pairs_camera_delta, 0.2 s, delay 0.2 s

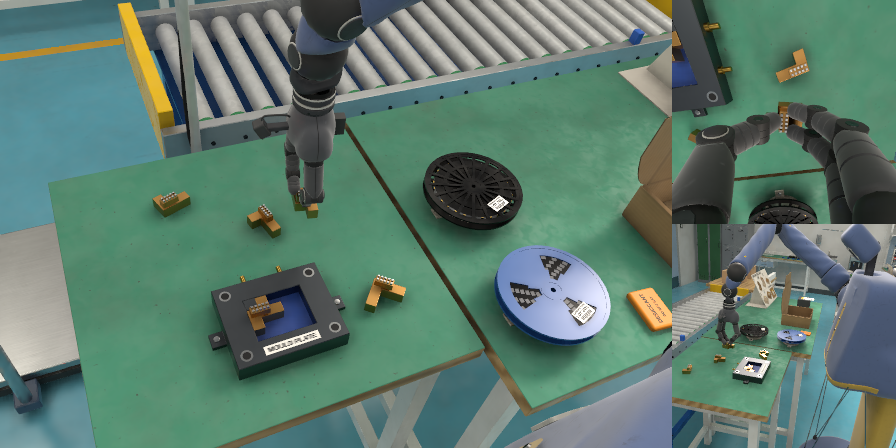R -50 -55 983, -10 65 76, -20 -76 62, 6, tips 0 -15 175, 15 13 177, -15 14 177. Camera 805, 10 -65 -75

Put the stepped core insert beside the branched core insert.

position x=-15 y=+52 z=-82 rotation rx=-3.3 ry=+21.7 rz=+24.8 grip=-6 thumb thumb_x=+0 thumb_y=+20 thumb_z=-10 index index_x=+0 index_y=-17 index_z=-7 middle middle_x=+0 middle_y=-16 middle_z=-7
